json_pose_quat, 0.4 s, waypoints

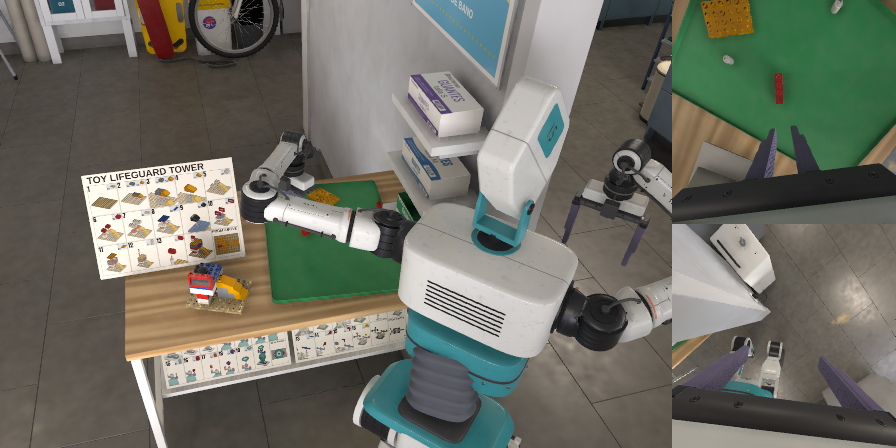R 330 -174 304, 0 0 -100, 0 -100 0, 128. L 214 638 105, -5 0 -100, -13 -99 0, 26. Base. Camera -912 -221 1246, 65 41 -64, 54 -84 2
{"right": {"position": [0.330, -0.174, 0.304], "rotation": [0.001, -1.000, 0.000, 0.000], "gripper": 0.128}, "left": {"position": [0.214, 0.638, 0.105], "rotation": [0.000, 0.998, -0.066, -0.023], "gripper": 0.026}, "base": [0.000, 0.000, 0.000]}

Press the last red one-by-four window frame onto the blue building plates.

{"right": {"position": [0.330, -0.174, 0.303]}, "left": {"position": [0.291, 0.625, 0.072], "rotation": [0.000, 0.992, -0.127, 0.001]}}
